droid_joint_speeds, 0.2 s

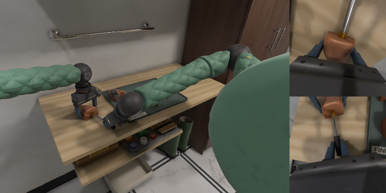R joints 103 28 -105 126 -127 65 81, 667 84 30, 56 31 -77, 48 -88 0, 18. L joints 106 38 -110 100 100 -78 87, 806 156 14, 1 0 -100, -48 88 0, 83. Torso joints 462. Base. Camera 58 206 546, 77 -37 -52, -41 -91 4

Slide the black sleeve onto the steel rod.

[-0.01, -0.01, 0.01, -0.05, 0.01, -0.02, -0.03, 0.89, 0.00, 0.00, 0.00, 0.00, 0.00, 0.00, 0.00, 0.33, 0.000, 0.000, 0.000, 0.00]
